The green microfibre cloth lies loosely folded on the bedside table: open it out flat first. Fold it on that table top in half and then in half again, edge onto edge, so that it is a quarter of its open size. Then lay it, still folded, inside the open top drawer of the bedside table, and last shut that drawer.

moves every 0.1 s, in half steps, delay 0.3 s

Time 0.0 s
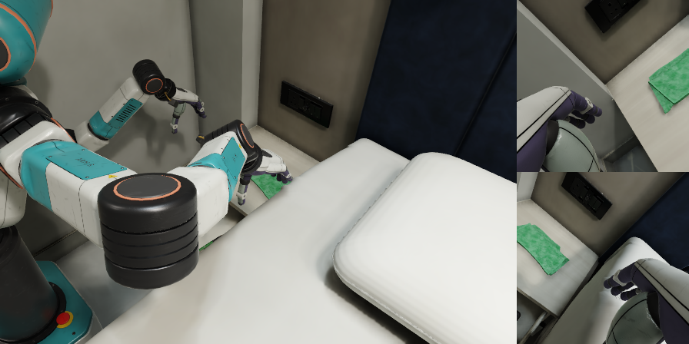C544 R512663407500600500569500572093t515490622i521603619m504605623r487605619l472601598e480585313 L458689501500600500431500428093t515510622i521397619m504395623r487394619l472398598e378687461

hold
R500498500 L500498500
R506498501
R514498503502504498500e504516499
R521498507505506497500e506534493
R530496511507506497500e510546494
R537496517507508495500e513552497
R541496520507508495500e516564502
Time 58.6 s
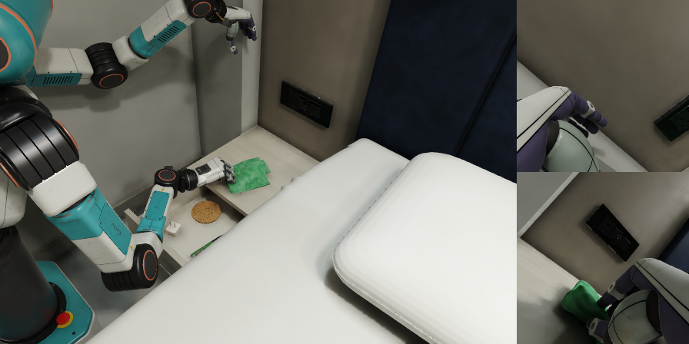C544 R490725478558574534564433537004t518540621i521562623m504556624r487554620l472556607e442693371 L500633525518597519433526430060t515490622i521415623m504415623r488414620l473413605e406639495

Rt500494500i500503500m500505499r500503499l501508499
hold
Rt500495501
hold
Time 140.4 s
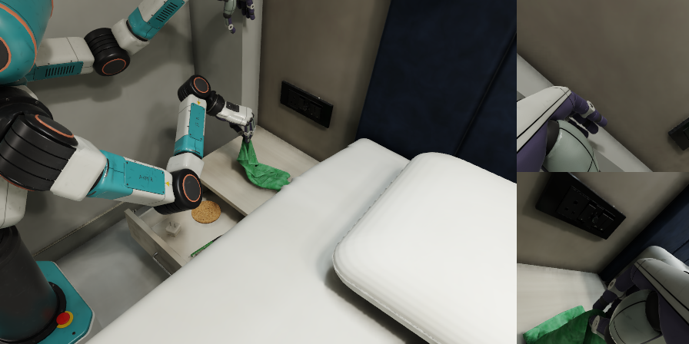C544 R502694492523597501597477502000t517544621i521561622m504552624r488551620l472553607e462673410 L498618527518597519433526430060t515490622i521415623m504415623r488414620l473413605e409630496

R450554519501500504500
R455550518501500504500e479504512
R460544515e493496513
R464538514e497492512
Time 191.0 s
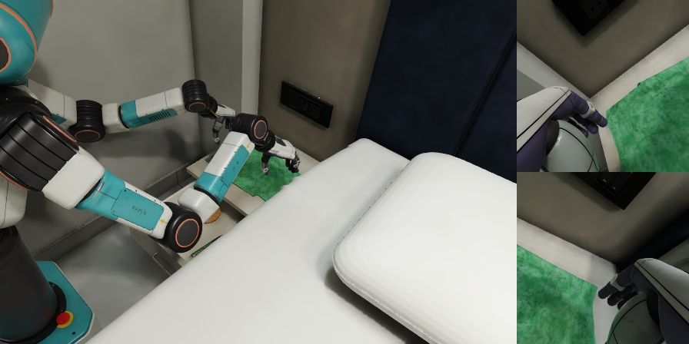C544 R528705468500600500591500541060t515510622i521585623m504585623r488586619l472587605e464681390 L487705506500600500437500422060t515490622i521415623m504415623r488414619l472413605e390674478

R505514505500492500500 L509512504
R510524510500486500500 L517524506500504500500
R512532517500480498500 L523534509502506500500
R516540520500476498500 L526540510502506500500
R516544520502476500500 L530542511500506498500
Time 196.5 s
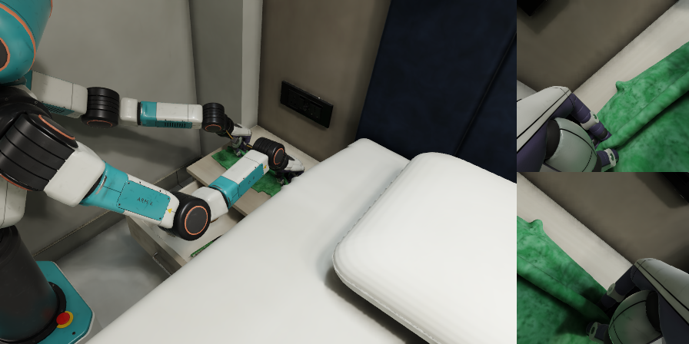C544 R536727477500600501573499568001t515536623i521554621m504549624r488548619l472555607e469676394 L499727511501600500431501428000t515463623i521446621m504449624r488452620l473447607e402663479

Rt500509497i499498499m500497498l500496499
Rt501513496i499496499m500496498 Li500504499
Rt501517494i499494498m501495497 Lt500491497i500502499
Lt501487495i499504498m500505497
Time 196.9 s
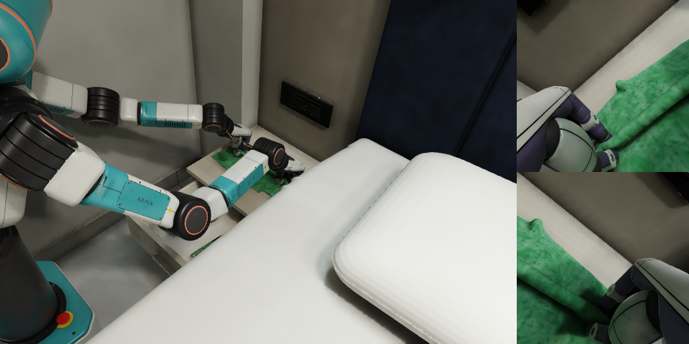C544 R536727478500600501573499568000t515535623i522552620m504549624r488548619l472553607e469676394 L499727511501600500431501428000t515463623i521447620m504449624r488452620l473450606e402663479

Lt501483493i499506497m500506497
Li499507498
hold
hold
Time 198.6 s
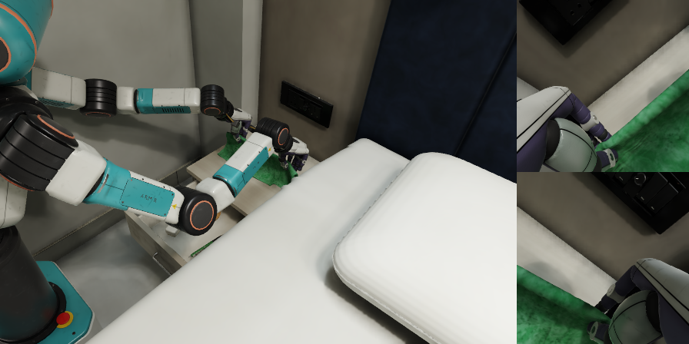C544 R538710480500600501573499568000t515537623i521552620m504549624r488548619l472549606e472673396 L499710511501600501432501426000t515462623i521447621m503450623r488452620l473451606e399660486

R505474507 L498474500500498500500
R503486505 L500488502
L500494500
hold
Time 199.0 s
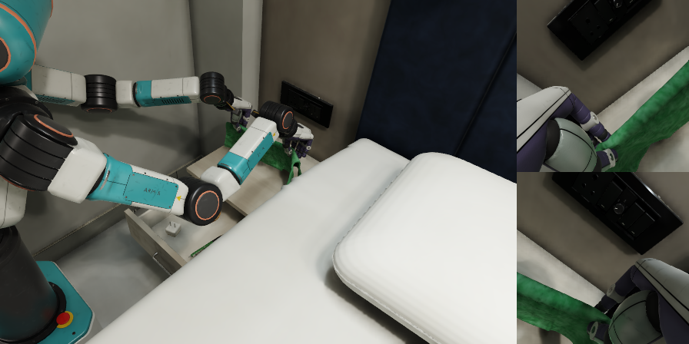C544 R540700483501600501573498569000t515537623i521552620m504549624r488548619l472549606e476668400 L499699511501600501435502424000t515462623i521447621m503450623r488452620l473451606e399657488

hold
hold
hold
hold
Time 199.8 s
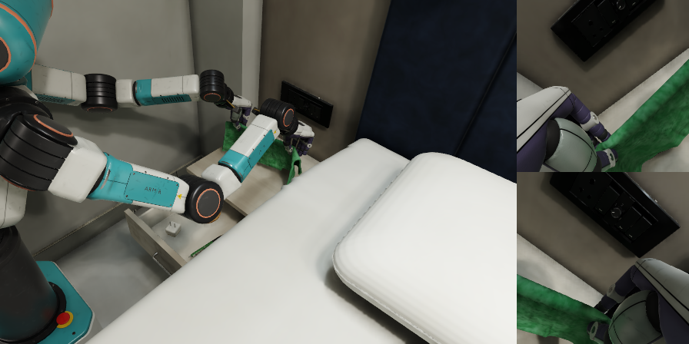C544 R541699483501600501573498569000t515537623i521552620m504549624r488548619l472549606e476667400 L499699511501600501435502424000t515462623i521447621m503450623r488452620l473451606e399657488

hold
hold
hold
hold
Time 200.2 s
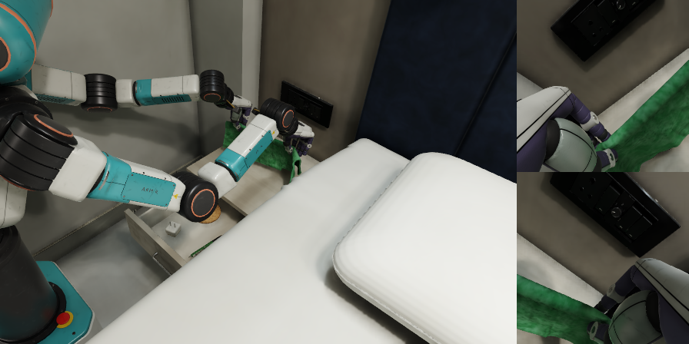C544 R540699483501600501573498569000t515537623i521552620m504549624r488548619l472549606e473669403 L499699511501600501435502424000t515462623i521447621m503450623r488452620l473451606e399657488

Le502508492
L500498500e503520476
Le506526464
Le509526461
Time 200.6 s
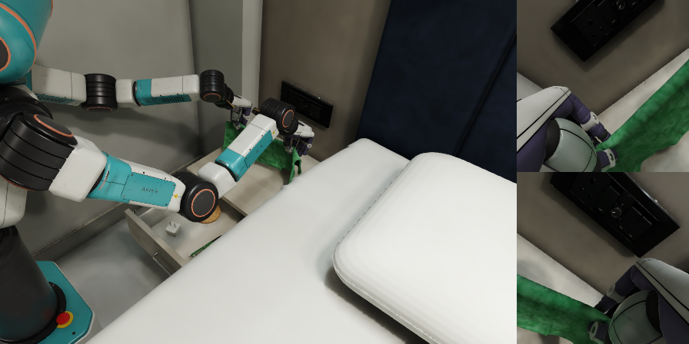C544 R541699483501600501573498569000t515537623i521552620m504549624r488548619l472549606e473669403 L499699511501600501435502424000t515462623i521447621m503450623r488452620l473451606e399658488

Lt502484494e509524461
Le509522461
hold
hold
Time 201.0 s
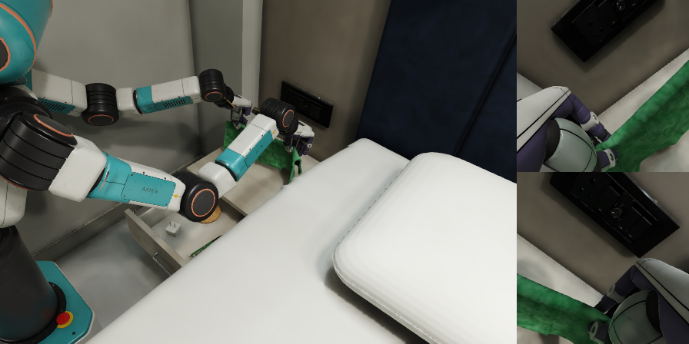C544 R541699483501600501573498569000t515537623i521552620m504549624r488548619l472549606e473668403 L499699511501600501435501424000t515462623i521447621m503450623r488452620l473451606e401662482

hold
hold
hold
hold
hold
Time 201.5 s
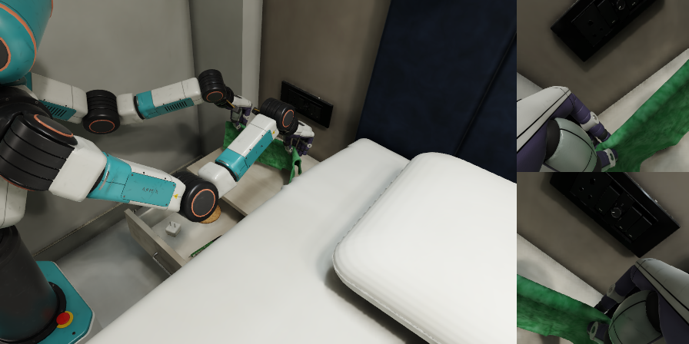C544 R541699483501600501573498569000t515537623i521552620m504549624r488548619l472549606e473669403 L499699511501600501435502424000t515462623i521447621m503450623r488452620l473451606e402665477

R498504498 L498504498
R495512495500498498500 L495512495500502498500
R490522490502496498500 L490522490502504498500e479512512
R485530484503496497500 L485530486502504498500e471512520
R481532477503496497500 L480532479503504497500e465518517
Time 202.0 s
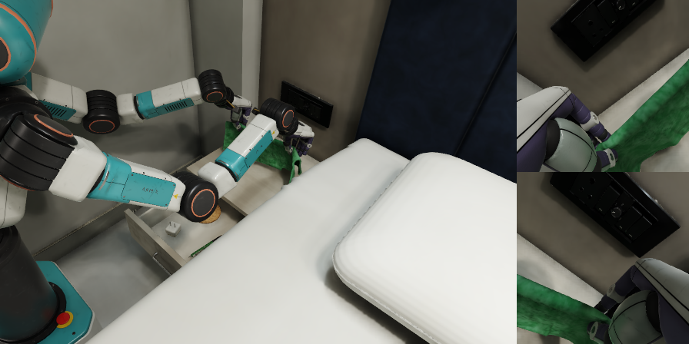C544 R540700483501600501573498569000t515537623i521552620m504549624r488548619l472549606e473669403 L499699511501600501435502424000t515462623i521447621m503450623r488452620l473451606e402665477

R475530474505498497500 L476530472505502495500e462528504
R470528469505500495500 L470528469505500495500
R469528466505500495500 L468528468505500495500
R469528466506502493500 L469528466505498495500
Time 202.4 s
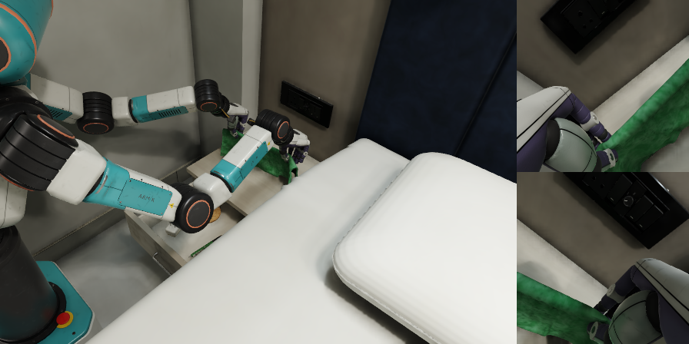C544 R537706479503600504570495571000t515537623i521552620m504550624r488548619l472549606e468676395 L495706507503600504433505426000t515462623i521447621m503450623r488452620l473451606e394670479

R468528468506504493500e468530450 L469530466506496493500
R468530468508504494500e466528451 L468530468508494494500
R470530469508502494500 L470528469508494494500
R472530471505502495500 L472528471505496495500
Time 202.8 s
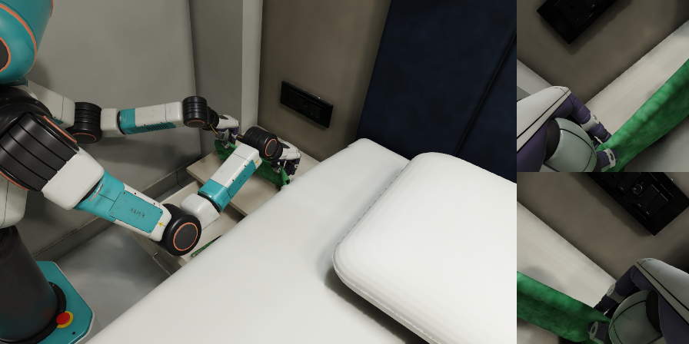C544 R530713472508599508571489570000t515537623i521552620m504550624r488548619l472549606e461684385 L489713500508599508434511426000t515462623i521447621m503450623r488452620l473451606e385678476

R475526474503504495500 L475526474505496497500
R477522476503504497500 L479524477505496497500
R480520479502502498500 L481520477
R485514484502500498500 L483514484502500498500
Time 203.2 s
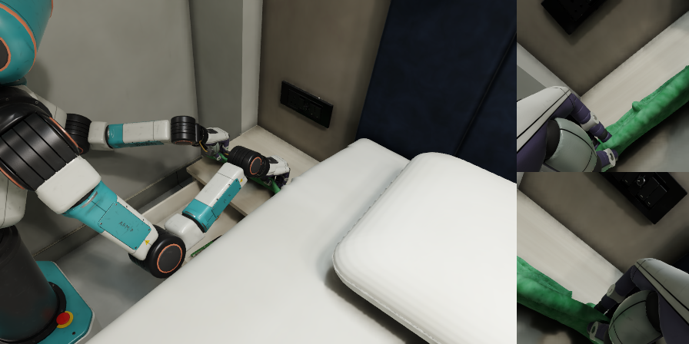C544 R524720466513598512572482567000t515537623i521552620m504550624r488548619l472549606e453689376 L482719494511598513437518424000t515462623i521447621m503450623r488452620l473451606e378684471

R490510490 L490508490
R495504495 L495504495
L498500500500498500500
hold
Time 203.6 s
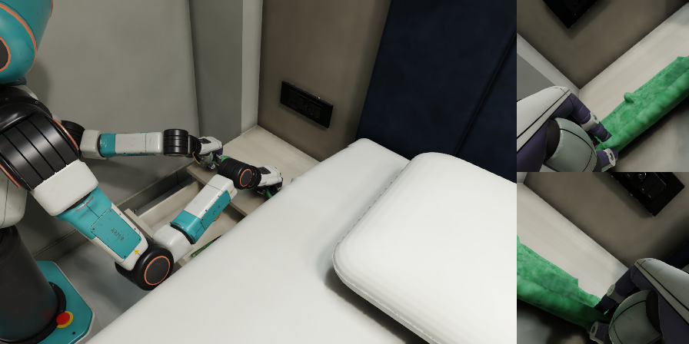C544 R520723462515598514572480566000t515537623i521552620m504550624r488548619l472549606e449691372 L479723490513598516439520424000t515462623i521447621m503450624r488452620l473451606e374686469

L500500500
hold
hold
hold
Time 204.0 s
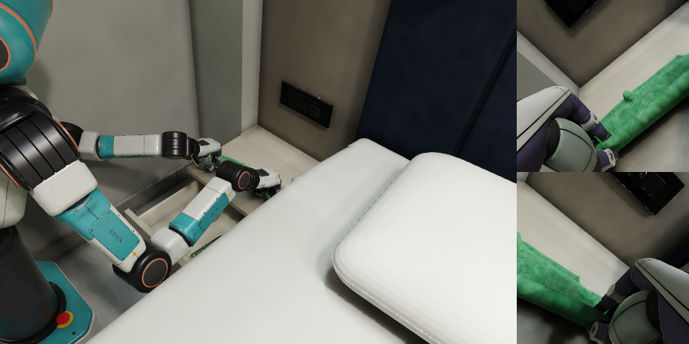C544 R520724461515598514572480566000t515537623i521552620m504550624r488548619l472549606e448691371 L478724489513598516439521423000t515462623i521447621m503450624r488452620l473451606e374686468

Rt501512495i500497499m500497498r499503501l500502501 Lt501487495i500504498m501503498r500497500l499497501
R498498498t500498499i500510502m499510501r499513502l497513502 L498498498t500502499i501491502m500490501r499488502l496487502
R497498495t500481500i500526503m499528500r498531502l497528501 L497498495t500521501i501475503m500476501r498467502l497474502
R495498495t499473500i500530502m500532500r500532500l501533499 L495498495t500529500i500471502m500467499r499468500l500469499
R493500494t500475500m501522499r501525498 L493498494t500526500m501475499r501478499e494500507
R493500494t500487499i500511499m501512498r502511498 L493498494i499489499m501486498r502494498
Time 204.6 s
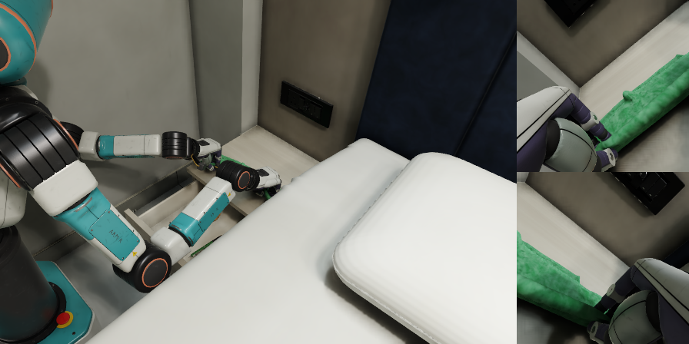C544 R519724461515598514572480566003t516537622i521557622m504554624r487555621l470556608e448691371 L478724489513598516439521423003t515462622i521443622m503445624r487445621l470443608e374686468

R495498495r501505498l501504499 L495498495t500504499r501495499l502494498
R495496495 L495498495i500498500r500496499
R495494495500502500500 L495496495
R497490495l500501500 L495490495
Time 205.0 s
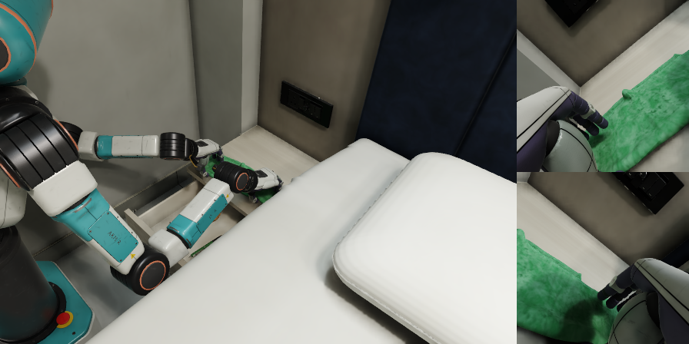C544 R518724460515598514572480566057t515511622i521584623m504583623r487584620l472585606e447691370 L477724488513598516439521423059t515490622i521416623m504416623r487419620l471416606e373686469

R498480498500502502500 L497480497498500502500
R500468500498504502500 L500470502497498503500
R503460505497504503500 L505462507495498503500
R508460510494506507500 L508458512493498505500
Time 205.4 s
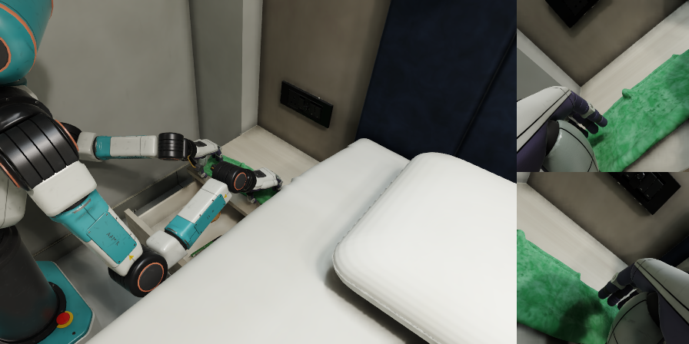C544 R517723459515598514573480565059t515510622i521585623m504585623r488586619l472586605e447692369 L476722487513598516439520423060t515489622i521415623m504415623r487414620l473413605e372687469

R515460514491508510500 L512458527490498508500
R518462519491510512500 L516462537488498509500
R521466523489510514500 L520466539488498509500
R519470523489510514500e543472545 L518468537488498509500
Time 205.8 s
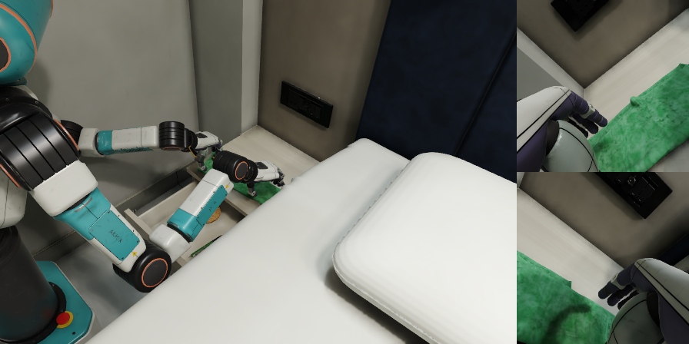C544 R518715460512599511576484563059t515510622i521585623m504585623r488586619l472586605e449691373 L477715488510599513440516422060t515490622i521415623m504415623r487414620l473413605e375685470

R515476516492508508500e541474526 L514476530490498508500
R510482509495504505500e530482513 L508484518493500505500
R505492505e515492506 L504492509
Re506496501
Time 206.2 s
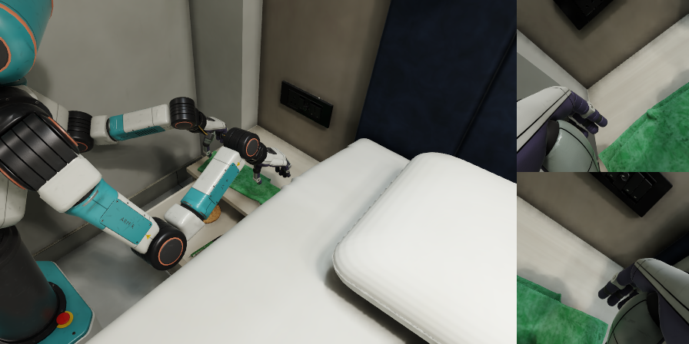C544 R523707465502600502582498557059t515510622i521585623m504585623r488586619l472586605e459685385 L481707497502600502440503420060t515490622i521415623m504415623r487414620l473413605e385678475

hold
L498500500
hold
hold
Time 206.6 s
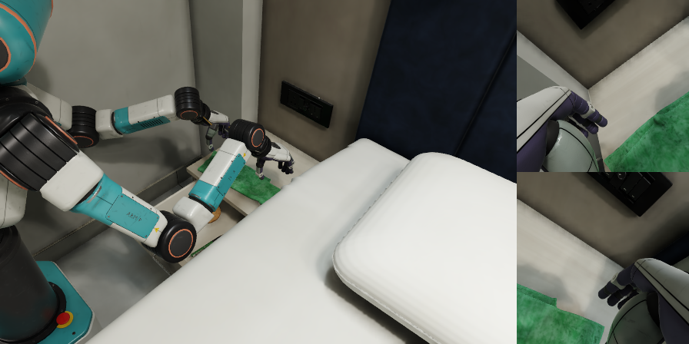C544 R524706466500600500582500557059t515510622i521585623m504585623r488586619l472586605e461683385 L482706499500600500440500420060t515490622i521415623m504415623r487414620l473413605e386677476

R498500502500504500500 L503484505502500500500
R498500502500508500500 L507468514
R497502503500514500500 L511444523503502497500e515478524
R495504505500518500500e499500506 L516424530505504495500e517470533
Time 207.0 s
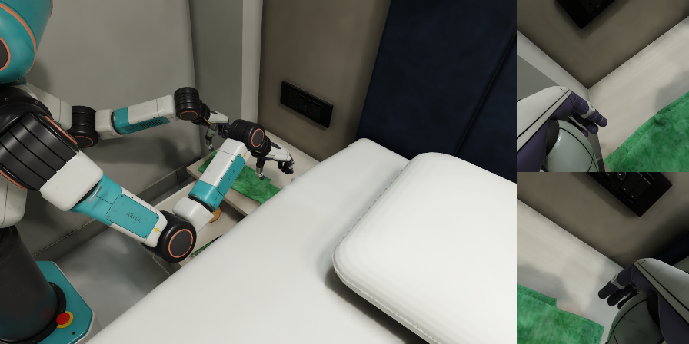C544 R524706465500600500582500557059t515510622i521585623m504585623r488586619l472586605e461683385 L481706499500600500440500420060t515490622i521415623m504415623r487414620l473413605e385677476

R492504506500520500500e506496501 L518410537505506495500
R495504503500522500500e503496505 L520406537505506495500
R493504505500524500500e502498509 L520406539507504495500
R490506506500524500500e504496509 L520408537507504495500
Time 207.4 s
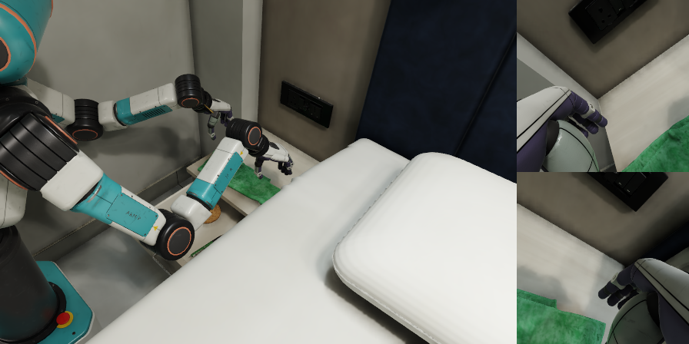C544 R523707466500600500588500548059t515510622i521585623m504585623r488586619l472586605e460684387 L484695504502600503439503421060t515490622i521415623m504415623r487414620l473413605e389673480

R490506508502526500500e499498514 L519412533505504495500
R485506511502528500500e496498518 L520416527505504495500e518444537
R478508514502532498500e498496518 L519424525507504495500e514446536
R477506513502534498500e499494520 L517428522508504494500e516456522
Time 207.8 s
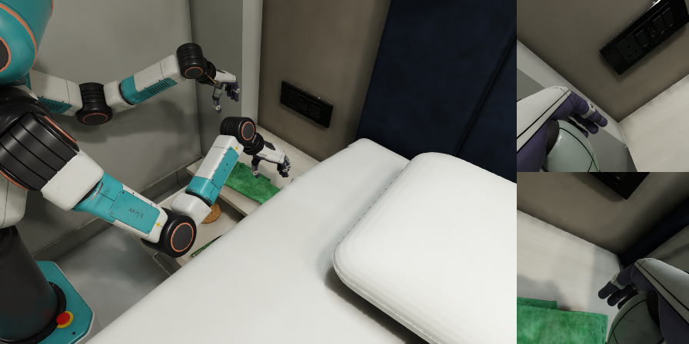C544 R521709468500600500596500530059t515510622i521585623m504585623r488586619l472586605e461683389 L489672513506600507436510424060t515490622i521415623m504415623r487414620l473413605e396661488

R477508513502534500500e499492522 L518432520506504493500e517462514
R476508515502534500500e500492527 L518432520506502493500
R474508515502536498500e498490528 L518430519508502494500
R476508515504536499500e489492532 L518432519508502494500
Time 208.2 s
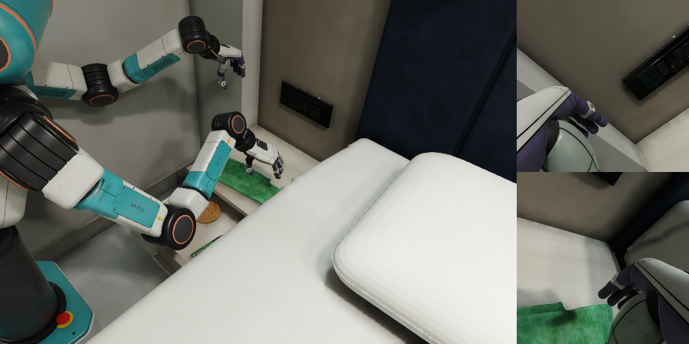C544 R517710471501600502600499505059t515510622i521585623m504585623r488586619l472586605e460682394 L494655519511599512434516427060t515490622i521415623m504415623r487414620l473413605e400650494

R476510515504534499500 L516436518506502493500
R476514515502534498500 L515446516505502495500
R476520517502534498500 L510462510505502497500
R476524517504534499500 L505478505
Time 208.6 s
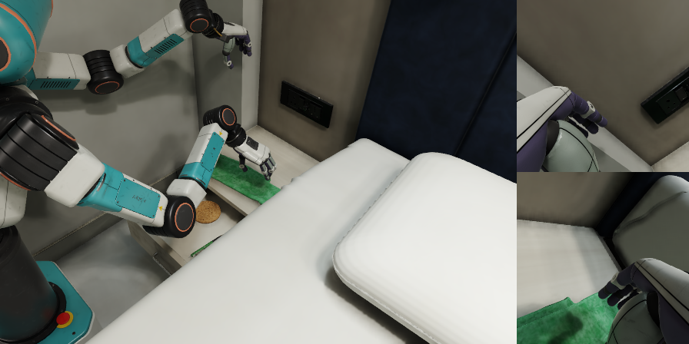C544 R511713474502600505597499478059t515510622i521585623m504585623r488586619l472586605e458680401 L498640523516597517434523429060t515490622i521415623m504415623r487414620l473413605e404641496

R478528517505532497500 L502490502
R480528518505530497500e489488532
R484520515504522499500e499486522
R490512508502514498500e501490515
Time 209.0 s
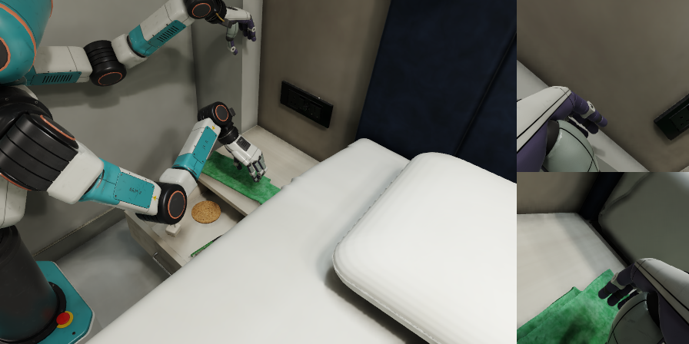C544 R507717477504600506590499456059t515510622i521585623m504585623r488586619l472586605e453679408 L500633526517597519433525430060t515490622i521415623m504415623r487414620l473413605e405638496

R495504503
R498502500500502500500
hold
R500498500
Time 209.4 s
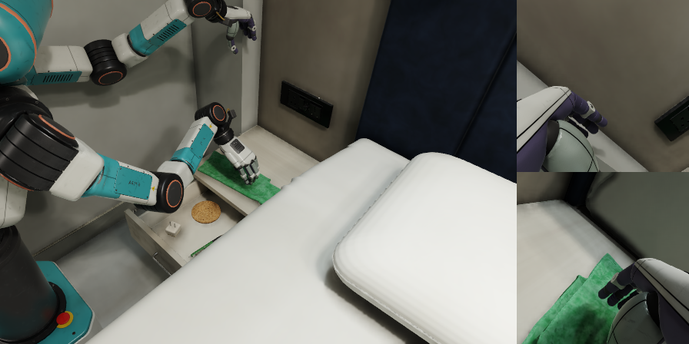C544 R503722481508599508580499440059t515510622i521585623m504585623r488586619l472586605e451676414 L500633525518597519434526430060t515490622i521415623m504415623r487414620l473413605e405637496

R500500500
R500506500
R500512500e509498496
R500516498e513498495
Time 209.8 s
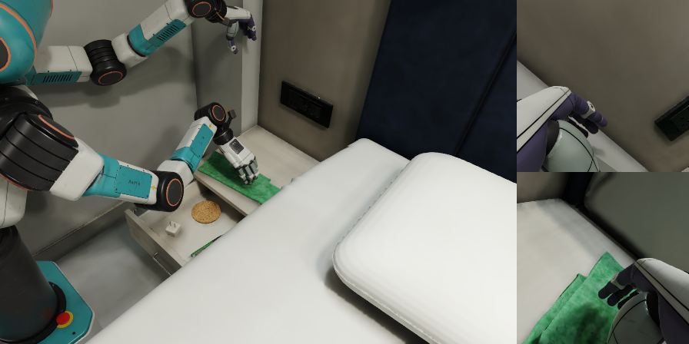C544 R503722481507599508580499440059t515510622i521585623m504585623r488586619l472586605e451676414 L500633526517597519434526430060t515490622i521415623m504415623r487414620l473413605e405637496

R500516498e509498496
R500514500
R500512500
R500508500
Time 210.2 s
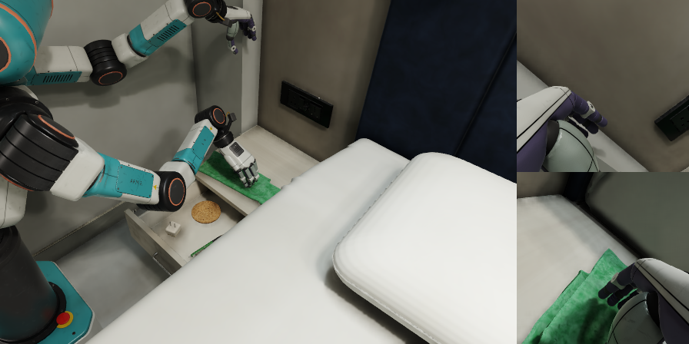C544 R503726480507599508580499440059t515510622i521585623m504585623r488586619l472586605e453676413 L500633526517597519434526430060t515490622i521415623m504415623r487414620l473413605e405637496

hold
hold
Ri500497500m500499500r500497500l500498500
Rt500504500i500494500m500495500r500494500l500496501
Ri500494500l500497501
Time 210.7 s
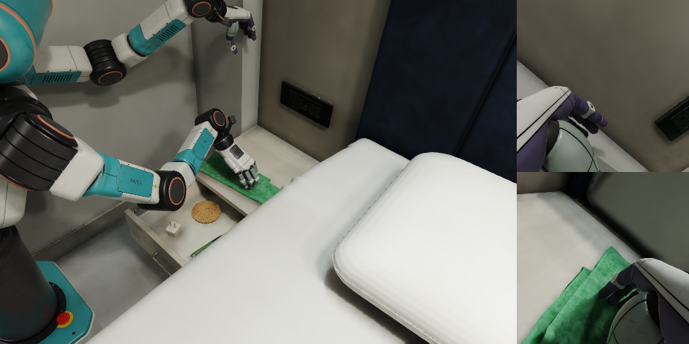C544 R503727480507599508580499440059t515510622i521585623m504585622r488586619l472586605e453676414 L500633526517597519434526430060t515490622i521415623m504415623r487414620l473413605e405637496

Ri500494500r500495500l500501500
Rt500503500i500494500m500496500r500495500l500499500
Rt500503500m500496500r500495500l500496501
Rt500504500i500495500m500496500r500496500l500497501
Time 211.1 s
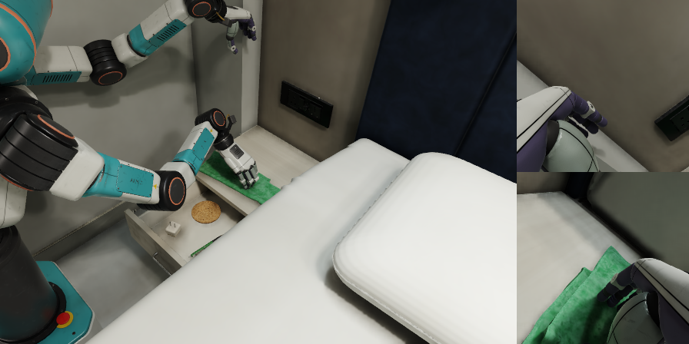C544 R504727481507599508580499440052t515513622i521579623m504582622r488580619l472584606e453676414 L500633526517597519434526430060t515490622i521415623m504415623r487414620l473413605e405637496

Rt500504500i500495500m500496500r500496500
Rt500504500m500496500r500496500l501497501
Rt500504500i500496500m500496500r500496500l501495501
Rt500504500i500496500m500496500r500496500
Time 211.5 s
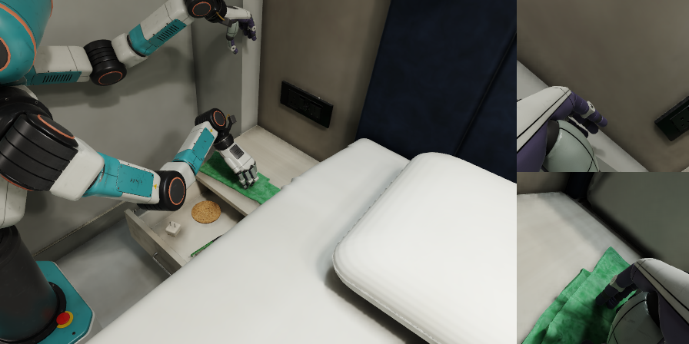C544 R504727481508599508580499440045t515515622i521572623m504579623r488575619l472581607e453676414 L500633526517597519434526430060t515490622i521415623m504415623r487414620l473413605e405637496

Rt500504500i500496500m500496500r500496500l500495501
Rt500505500i500495500m500496500r500496500l500495500
Ri500495500m500496500r500496500l500495500
Rt499505500i500495499m500496500r500496500l500495500
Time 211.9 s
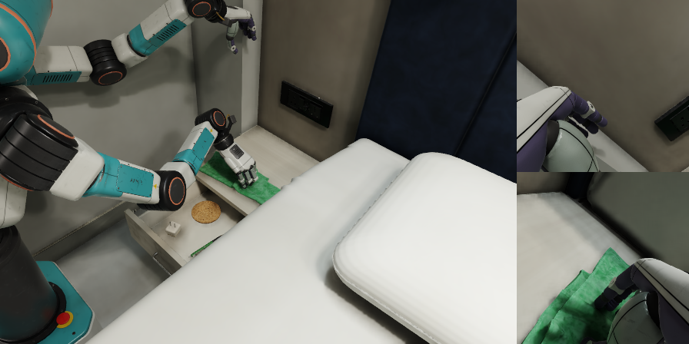C544 R504727481508599508580499440037t515519622i521567623m504575622r488570619l473576607e453676414 L500633526517597519434526430060t515490622i521415623m504415623r487414620l473413605e405637496

Rt499505500i500495499m500496500r500496500l500494500
Rt499505500i500496499r500496500l500494500
Rt500505500i500499500m500496501r500496500l500495500
Rt500505500r500496500l500496500
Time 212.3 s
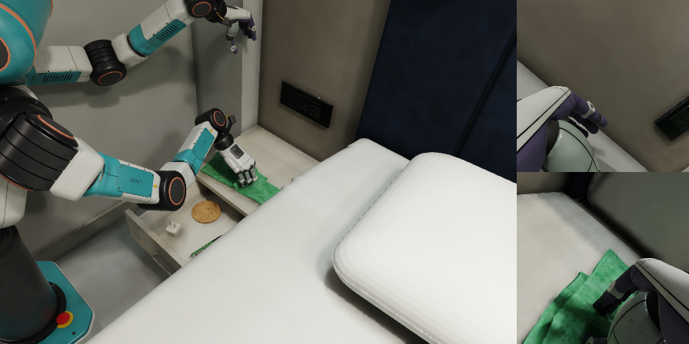C544 R504727481508599508580499440028t515523622i521561622m504571622r488565619l473569608e453676414 L500633526517597519434526430060t515490622i521415623m504415623r487414620l473413605e405637496

Rt500505500m500496500r500496500l500496500
R498504500t500505500i500499500m500495500r500496500l500496500
Rt500506500m500495500r500496500l500496500
Rt500506500m500495500r500496500l500496500
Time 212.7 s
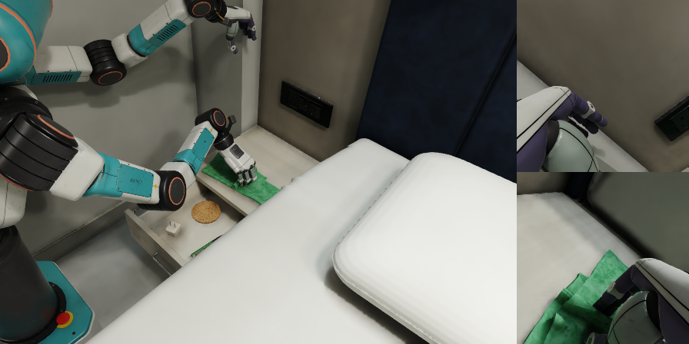C544 R504727481508599508580499440021t515528622i521560622m504567623r488561619l472563608e453676414 L500633525517597519434526430060t515490622i521415623m504415623r487414620l473413605e405637496

Rt500506500i500497499m500495500r500496500l500496500
Rt500505500i500495499m500495500r500496500l500496500
Rt500506500i500497499m500495500r500496500l500495499
Rt500506499i500502500m500495500r500495500l500495499
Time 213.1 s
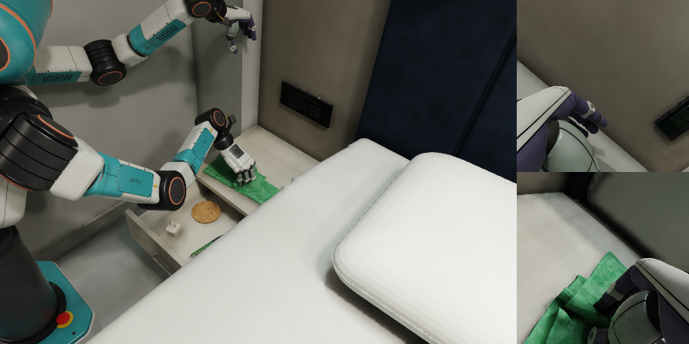C544 R504727481508599508580499440013t515533622i521559622m504562623r488557619l472559608e453676414 L500633525517597519434526430060t515490622i521415623m504415623r487414620l473413605e405637496

Rt500507499i500499500m500495500r500495500l500495499
Rt500507499i500495499m500495500r500495500l500496499
Ri500495499m500495500
Rt500502499i500495499m500500499
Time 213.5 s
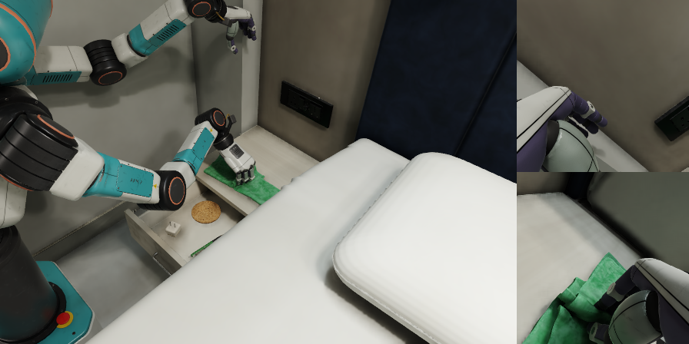C544 R504727481508599508580499440006t515537623i521558622m504557623r488551619l472553607e453676414 L500633525517597519434526430060t515490622i521415623m504415623r487414620l473413605e405637496

Ri500495499
hold
Ri499494498
Rt500507498i499497499m500499500r500502500l500502501
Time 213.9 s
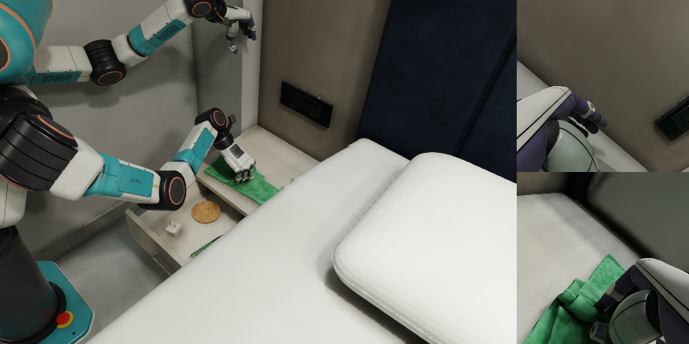C544 R504727481508599508580499440004t515537623i522556621m504556623r487548620l472550606e453676414 L500633525517597519434526430060t515490622i521415623m504415623r487414620l473413605e405637496

Rt501512496i499495498m500498499
Rt501516494i499493498m500496499
hold
hold
hold
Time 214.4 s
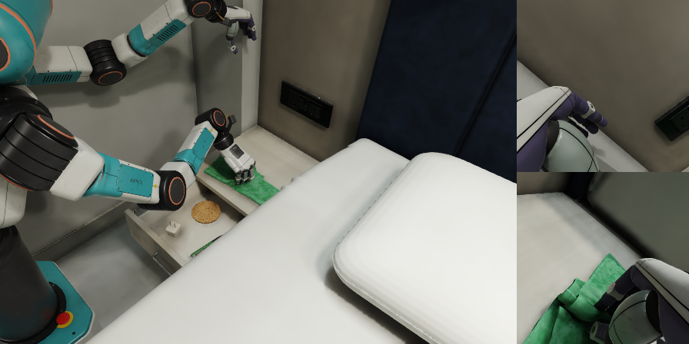C544 R504727481508599508580499440004t515538623i521556621m504557623r488549619l472551607e453676414 L500633526517597519434526430060t515490622i521415623m504415623r487414620l473413605e405637496

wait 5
R498496498
R498484500
R500466500
R503450503
R503444503
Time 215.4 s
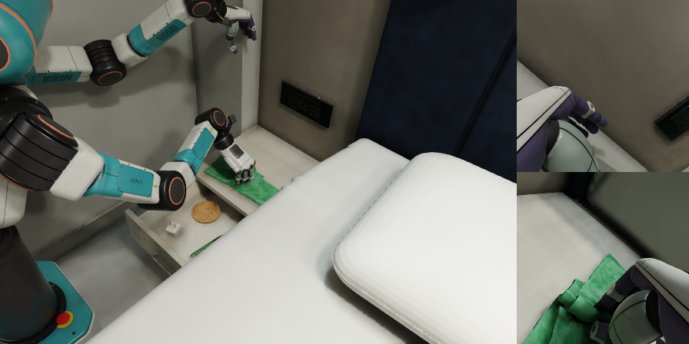C544 R503726480507599508580499440003t515538623i521556621m504556623r488550619l472552607e453676413 L500633526517597519434525430060t515490622i521415623m504415623r487414620l473413605e405638496

R503442503
R507440506500496502500
R510440510498494502500
R513440515498492502500
